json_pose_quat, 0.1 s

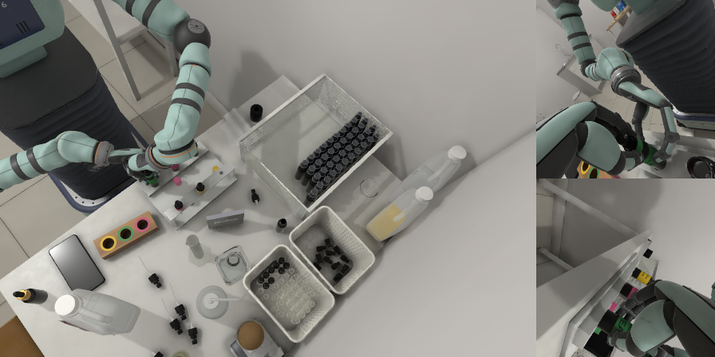R 496 78 46, 95 4 -31, -4 100 1, 17, tips 12 22 104, 19 52 106, 5 52 105. L 500 73 89, 0 0 -100, 61 79 0, 14, tips 13 -25 105, 20 -52 106, 5 -51 105. Base. Camera 917 9 928, -23 32 -92, 66 74 9
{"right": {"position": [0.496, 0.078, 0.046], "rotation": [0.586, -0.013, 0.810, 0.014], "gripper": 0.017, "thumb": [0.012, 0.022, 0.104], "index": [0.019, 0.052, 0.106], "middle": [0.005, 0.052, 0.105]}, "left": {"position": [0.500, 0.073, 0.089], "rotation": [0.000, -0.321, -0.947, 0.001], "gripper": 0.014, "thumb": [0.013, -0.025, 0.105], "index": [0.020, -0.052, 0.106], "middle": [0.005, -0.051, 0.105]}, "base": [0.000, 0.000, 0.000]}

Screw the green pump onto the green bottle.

{"right": {"position": [0.497, 0.078, 0.046], "gripper": 0.002, "thumb": [0.016, 0.053, 0.092], "index": [0.018, 0.034, 0.099], "middle": [0.004, 0.038, 0.098]}, "left": {"rotation": [0.001, -0.320, -0.947, 0.000], "gripper": 0.000, "thumb": [0.013, -0.030, 0.104], "index": [0.020, -0.048, 0.105], "middle": [0.005, -0.050, 0.105]}}
